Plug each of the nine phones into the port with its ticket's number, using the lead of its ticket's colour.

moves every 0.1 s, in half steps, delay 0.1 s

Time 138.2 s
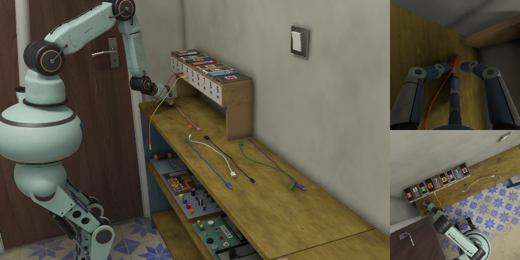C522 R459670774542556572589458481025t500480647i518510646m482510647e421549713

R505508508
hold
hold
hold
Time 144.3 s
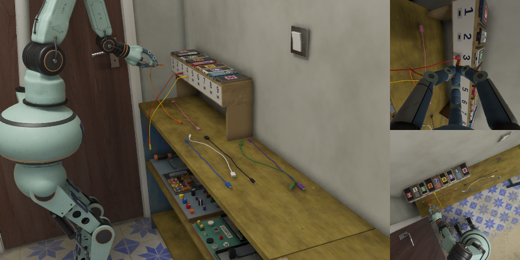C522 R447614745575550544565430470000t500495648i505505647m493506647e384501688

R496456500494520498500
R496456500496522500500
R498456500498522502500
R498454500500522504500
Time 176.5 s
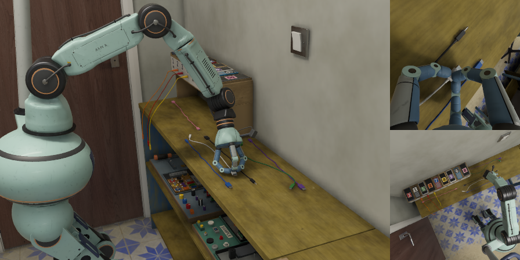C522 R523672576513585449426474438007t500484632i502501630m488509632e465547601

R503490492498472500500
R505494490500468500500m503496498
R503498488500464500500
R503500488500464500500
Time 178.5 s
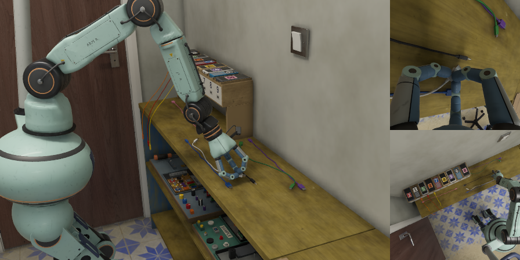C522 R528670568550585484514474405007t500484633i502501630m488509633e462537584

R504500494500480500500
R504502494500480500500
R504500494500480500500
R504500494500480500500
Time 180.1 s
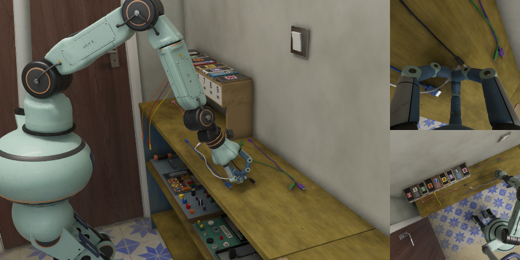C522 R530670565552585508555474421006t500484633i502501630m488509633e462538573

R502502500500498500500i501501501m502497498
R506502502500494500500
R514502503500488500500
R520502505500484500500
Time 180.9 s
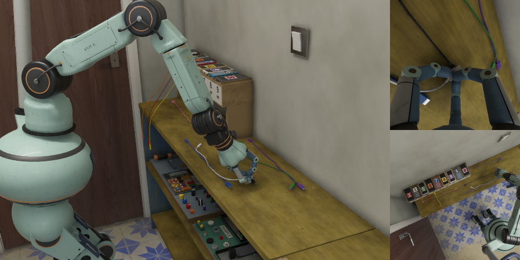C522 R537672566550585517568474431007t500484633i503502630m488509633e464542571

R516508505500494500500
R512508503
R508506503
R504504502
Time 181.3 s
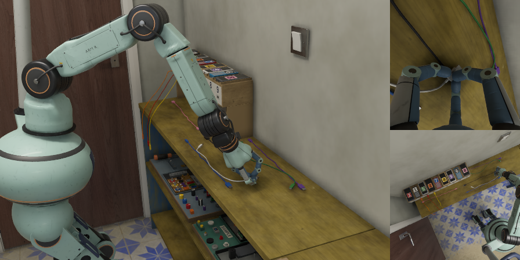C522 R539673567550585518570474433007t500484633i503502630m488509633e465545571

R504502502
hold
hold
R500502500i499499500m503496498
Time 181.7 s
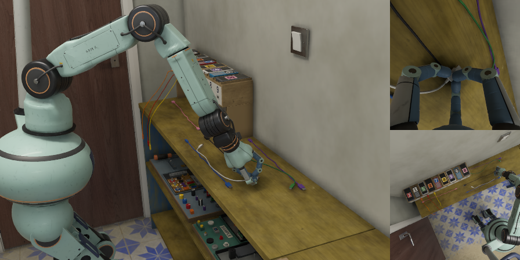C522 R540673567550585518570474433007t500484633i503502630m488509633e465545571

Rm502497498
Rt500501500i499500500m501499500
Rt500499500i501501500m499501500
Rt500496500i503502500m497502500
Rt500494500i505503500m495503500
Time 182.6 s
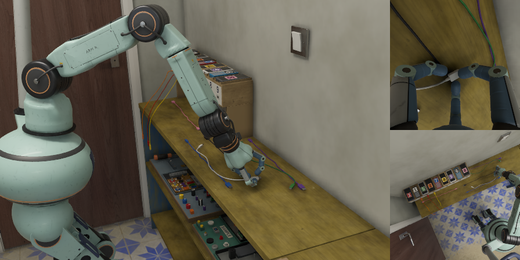C522 R540673567550585518570474433029t500475632i517510632m481512633e465545571

Rt500503500
hold
hold
hold
R498496500
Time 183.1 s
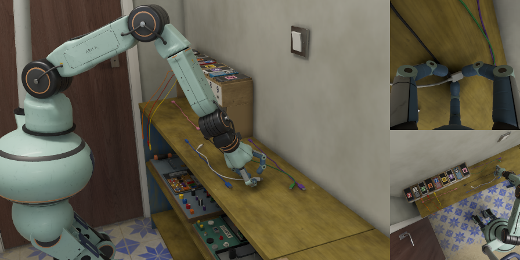C522 R540673567550585518570474433028t500478632i519511632m481511633e465545571

R496490500
R494480498
R492468499
R490458499
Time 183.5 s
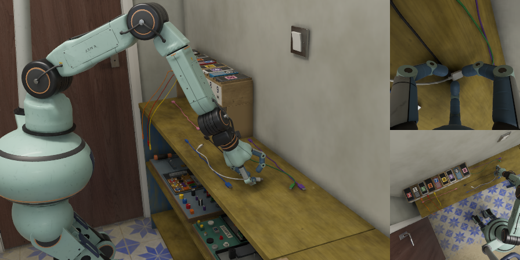C522 R539670567550585518570474433028t500478632i519511632m481511633e463542571

R490458499
R492464499
R494474498
hold
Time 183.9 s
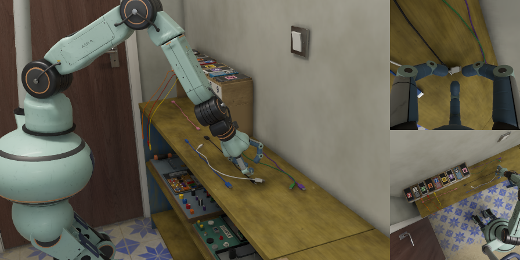C522 R537662567550585518569474433028t500478632i519511632m481511633e460535571

R500496500
hold
hold
Ri500500501
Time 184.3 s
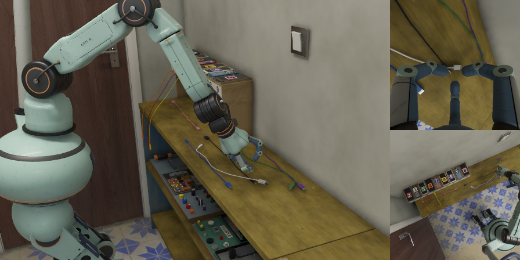C522 R537661567550585518569474433028t500478632i519511632m481511633e459535571

Rt500493506i506504506m494503506
Rt500476515i522513515m478513515
Rt500460515i537521515m463521515
Rt500453507i543524507m457525507
Rt500468500i528516500m472516500
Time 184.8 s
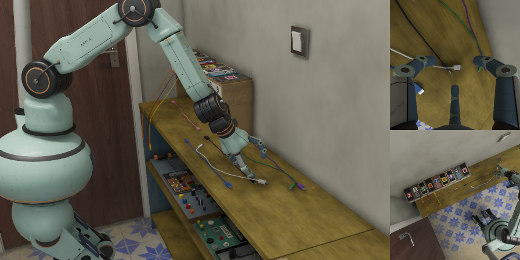C522 R537661567550585518570474433110t500437649i554531650m445532650e460535571

Rt500481497i517510497m484509497
Rt500492498i507504498
hold
hold
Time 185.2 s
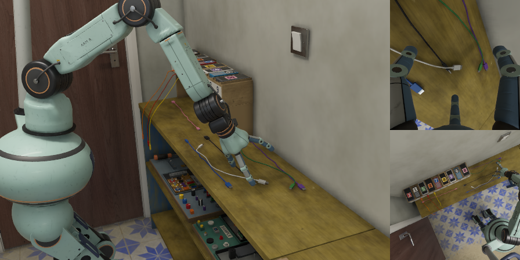C522 R537661567550585518570474433142t500418646i571541647m430540647e460535571

Rt500503501i497498500m502499500
R498500500502500500500t500515500i490494500m510495499
R496500498504500498500t500513500i490494500
R494500498506500498500t500509499i491495499m508495499
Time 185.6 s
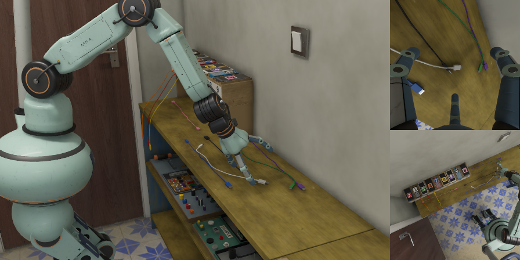C522 R537661567550584519569474433126t500430647i562536647m439536647e459535571

R494502498506502498500t500505500i491495500m509494500
R492502497508502495500t500504500i490494500m510494500
R490502497508502495500t500505500i490494500m511494500
R492502497508502495500t500506500i490494500m510494500
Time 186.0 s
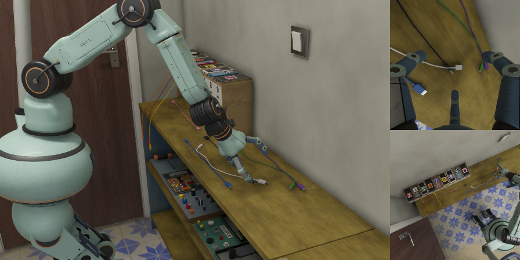C522 R535661566553582523568476431104t500437647i550529647m450529647e459535569

R492502497508502493500t500507500i490494500m510494500
R492500497508502493500t500508500i490494500m510494500
R492500497508504493500t500509500i490494500m510494500
R490500497508504493500t500509500i489494500m510494500
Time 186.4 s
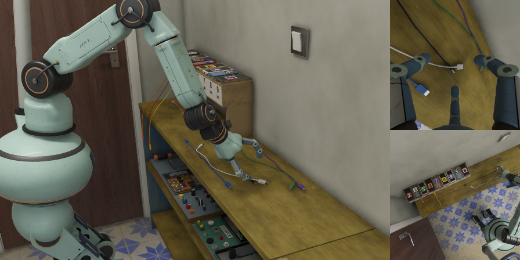C522 R533661566557578526565477428079t500446647i539522647m462522647e459535567

R490502497506504494500t500509500i489494500m510494500
R492502497506504494500t500511500i489494500m511494500
R492502499506502494500t500512500i489494500m511494500
R492500499506504494500t500512500i489494500m511494500
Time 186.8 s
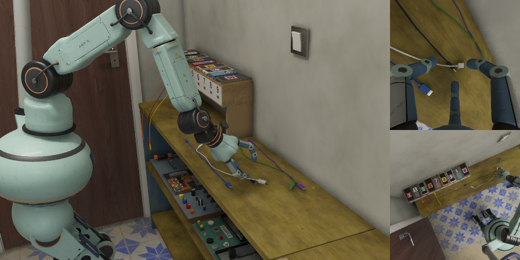C522 R531661565561574528562477425051t500460647i526515647m474515647e459536565

R490500497504504494500t500513500i495497500m505497500
R490502497503504492500t500513500i495497500m505497500
R492502497503504492500t500510500i499499500m501499500
R492502499501504492500t500506497i489493495m512493495
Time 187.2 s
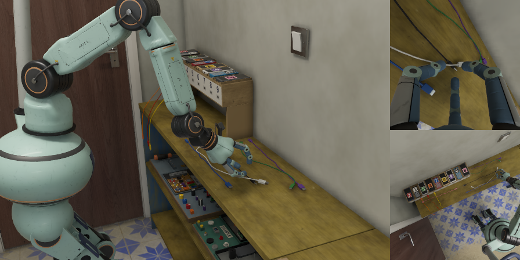C522 R530661565566569528558476422030t500475647i519511647m481511647e459537564

R492500499501504492500t500504500i499499500m502499500
R490500499501506492500t500506498i493496497m507496497
R490502499499506492500t500512496i488493494m511494494
R492502499497504492500t500500501i503502501m496502501
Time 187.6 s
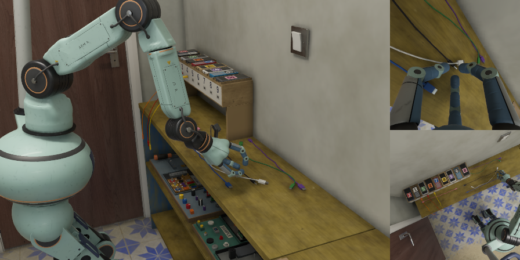C522 R528661564572565525553472420011t500484644i510506643m490506643e459537564

R492502499497504492500
R492500497499506492500
R490500499498506494500
R492500499495504492500m499501501
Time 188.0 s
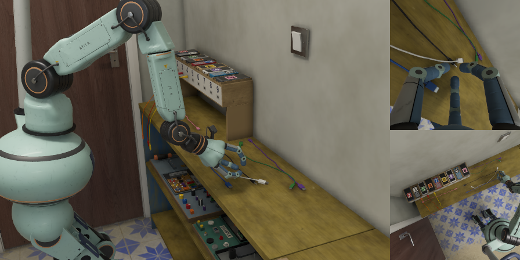C522 R526661563576562522549468419024t500480647i517509646m483510646e460538564

R492502499495504492500
R492502497495506492500
R492502499496506494500
R492502499496504494500
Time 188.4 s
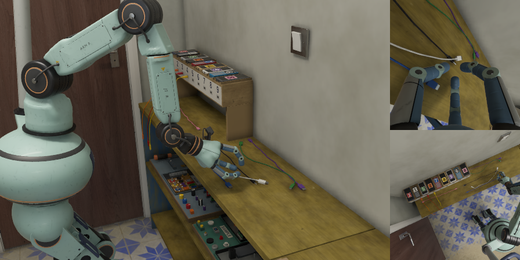C522 R524662563580558517544463418024t500480647i517510646m482510647e461539565

R494502498496504494500
R494504498496504496500
R496506500496502498500
R498508500498500498500
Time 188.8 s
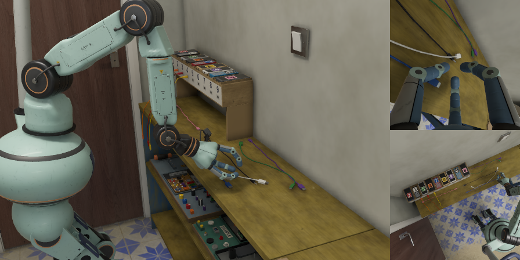C522 R523662563582556513541459419024t500480647i517510646m482510647e462540565

R500508500
R500506500
R500506500
R500508500
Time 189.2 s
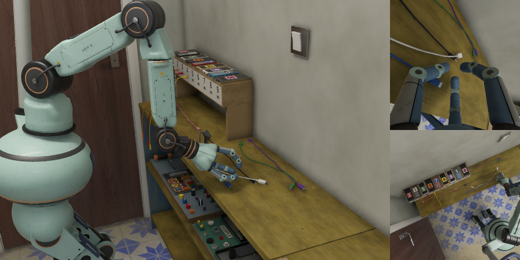C522 R523664563582556513541459419024t500480647i517510646m482510647e462542565

R500510500
R500508500
R500506500
R500504500
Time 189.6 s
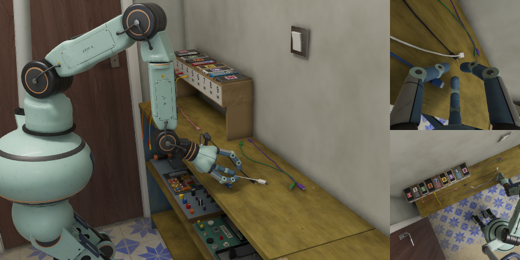C522 R523665563582556513541459419024t500480647i517510646m482510647e463544565

R500504500
hold
hold
hold
R500488500
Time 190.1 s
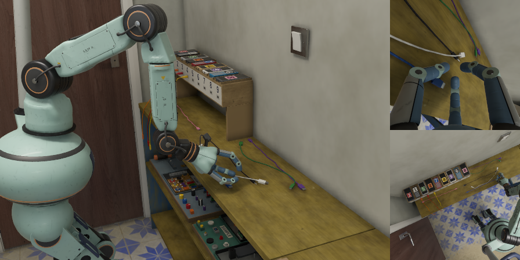C522 R523666563582556513541459419024t500480647i517510646m482510647e463544565

R500476500
R498470500
R498474500
R502482500
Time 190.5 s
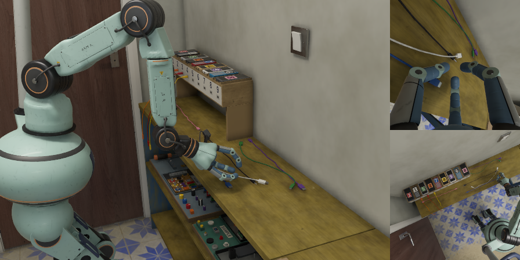C522 R523661563582556513541459419024t500480647i517510646m482510647e461539565

hold
R500500500
hold
Rt500499500i501501501
Rt500491503i508505503m492504503
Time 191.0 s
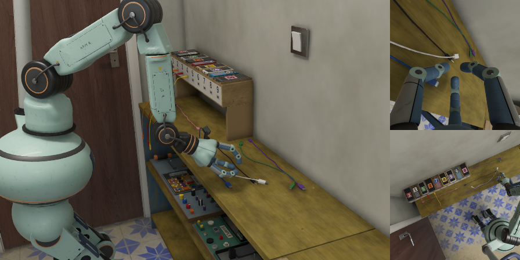C522 R523660563582556513541459419025t500480647i517510646m482510647e460538565

Rt500471506i525515506m475514506
Rt500456504i542524503m458524503
Rt500452497i544525497m457525497
Ri530517494m470518494
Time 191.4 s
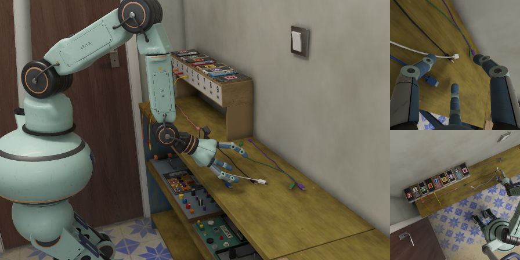C522 R523660563582556513541459419113t500435652i556532652m444532652e460538565

Rt500481495m485509495
Rt500492497
hold
Rt500506499i496498499m504497499
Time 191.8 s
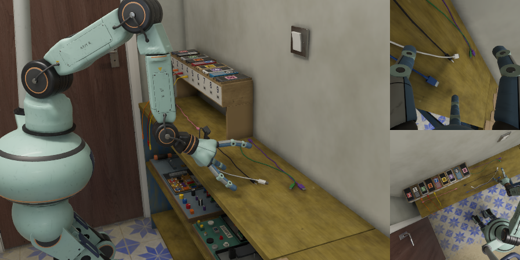C522 R523660563582556513541459419142t500417647i570540647m430541647e460538565

R502500500498502502500t500514500i490494500m510494500
R506502502494506504500t500513500i490494500m509495500
R512502503490508507500t500510500i490495500m509495500
R516504501489512511500t500506500i491495500m509495500
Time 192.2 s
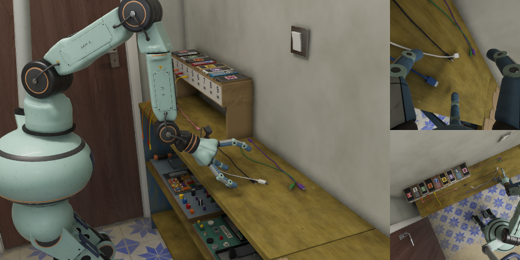C522 R524660563581559508539457419120t500432647i559534647m440534647e460537568

R522504501487516515500t500505500i491495500m509495500
R526504502485520517500t500505500i491494500m509495500
R528506504489524519500t500506500i491494500m509495500
R530506504493526520500t500507500i490494500m509495500
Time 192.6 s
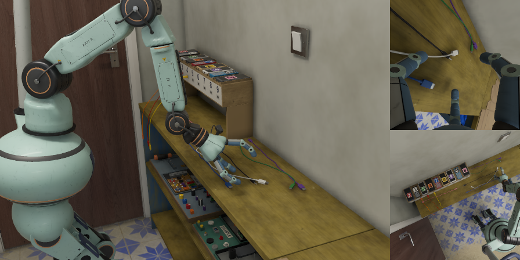C522 R529662562573568491534454418098t500439647i547527647m452528647e460535577

R530506502499526520500t500508500i490495499m509495500
R530506502505526520500t500509500i490494495m510494497
R528506502511526517500t500509500i490494490m510494492
R526504502515524515500t500508500i489494488m510494489
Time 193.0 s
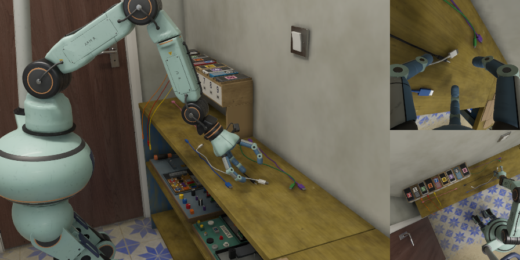C522 R535663563559578481523461411071t500450647i534519642m464521644e461535582

R522504501517520513500t500511494i490495491m510494489
R518504499515516509500t500512490i491495495m510494493
R512504499510510505500t500512488i492495498m509495496
R508502499506506504500t500512491i495497499m506497499
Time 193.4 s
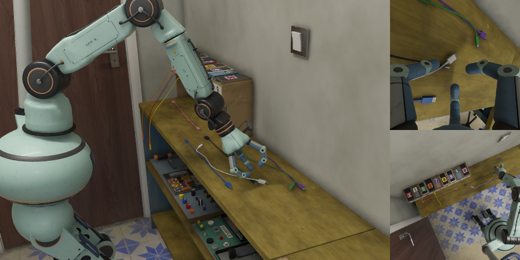C522 R539665563551584483515472405043t500465637i522513633m476513633e462537582

Ri496497500m505497500
R502498500t500506498
Rt500504500
Rt500504500i499500500
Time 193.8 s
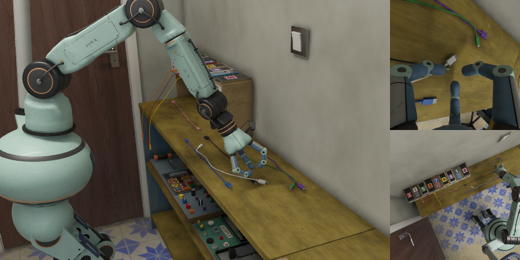C522 R540664563550585483514473405030t500474632i519510633m481511633e462537581

R500500500t500504500
Rt500503499i497499498m503499498
Rt500502500i500500499m501500500
Ri501500500
Ri501500501
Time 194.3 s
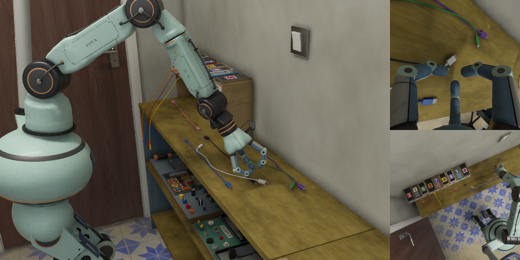C522 R540664563550585483514473405026t500479633i518510633m482510633e462537582

Rm499500500
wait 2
R502504500
R506510500
R514518499
R518524499
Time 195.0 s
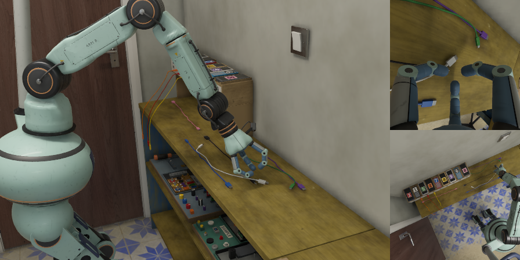C522 R541666563550585483514473405026t500479633i518510633m482510633e463539581

R520528499
R522528501
R520524501
R514522501
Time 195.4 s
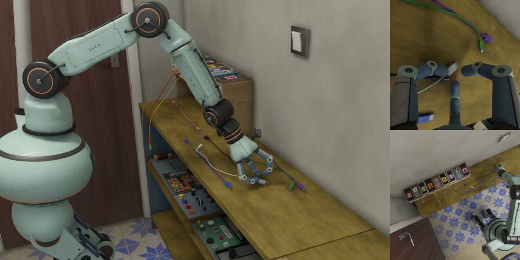C522 R545672563550585483514473405026t500479633i518510633m482510633e466546581

R508516499
R504512500
R502506500
R502506500
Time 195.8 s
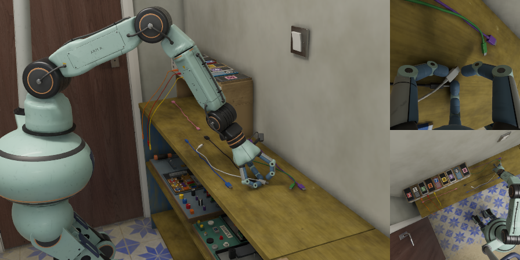C522 R546675563550585484514473405026t500479632i518510633m482510633e467548581

R502506500500502500500
hold
hold
R500504500t500499501
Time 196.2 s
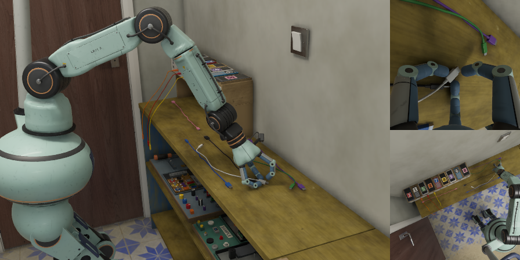C522 R546675563550585484513474404026t500479632i518510633m482511632e468548581

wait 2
Rt500505501i496498500m504498500
hold
Ri495498500m504498500
Rt500504500i495498500m504497500
Rt500499500i496497500m500499500
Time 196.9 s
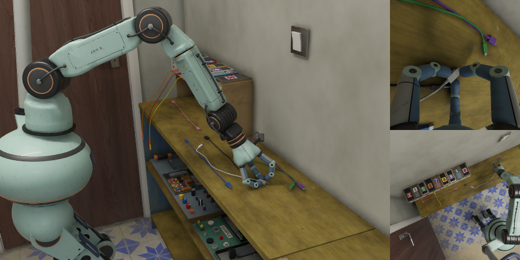C522 R547675563550585484513474404017t500484633i514508633m486509633e468548581

Ri496497500m499500500
Ri496497500
Ri495497500
Ri495497500
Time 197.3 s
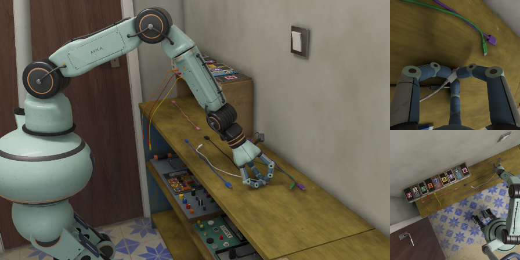C522 R547675563550585483513474404013t500483632i509505633m485509633e468549581

Rt500501500i497499500m500499500
Rt500503499i498499498m503498498
Rt500504498i496498496m505497497
hold
